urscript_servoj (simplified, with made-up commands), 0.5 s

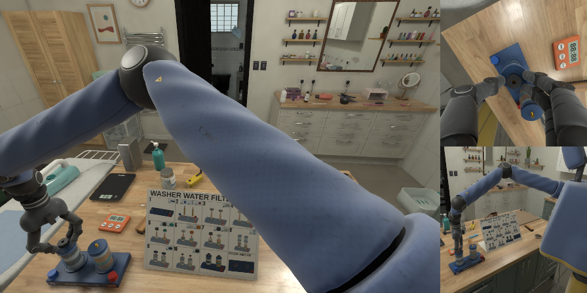R joints 109 -21 -120 75 -58 26 -125, 681 385 162, 0 0 -100, 70 -72 0, 33, tips 0 -28 176, 15 27 178, -15 27 178. Torso joints 801. Base. Camera 145 -22 781, 83 -22 -51, -25 -97 0
servoj([1.9084, -0.3704, -2.0907, 1.3133, -1.0090, 0.4543, -2.1813])
rq_move(200)
set_thumb([0.000, -0.028, 0.176])
set_index([0.015, 0.027, 0.178])
set_middle([-0.015, 0.027, 0.178])
set_torso([0.801])
set_base([0.000, 0.000, 0.0000])

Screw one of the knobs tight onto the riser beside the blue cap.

servoj([1.9116, -0.3718, -2.0953, 1.3146, -1.0024, 0.4572, -2.6802])
rq_move(221)
set_thumb([0.000, -0.022, 0.176])
set_index([0.015, 0.020, 0.178])
set_middle([-0.015, 0.019, 0.178])
